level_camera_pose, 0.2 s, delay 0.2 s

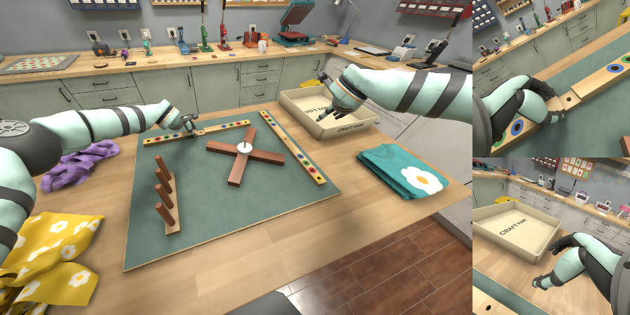R 313 291 457, -15 89 43, 94 0 33, 59, tips 13 3 105, 20 75 105, 5 76 105. L -176 427 539, 34 93 13, 33 1 -94, 26, tips 13 -20 104, 21 -58 105, 5 -58 105. Base. Head -5 37. Camera 456, 1 73 68, 100 -1 0
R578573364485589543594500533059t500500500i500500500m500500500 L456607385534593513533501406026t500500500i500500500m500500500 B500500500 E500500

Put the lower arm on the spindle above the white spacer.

R578573364485589543594500533060 L456602385539591514533501406011t504467485i497519494m499517493 E500499
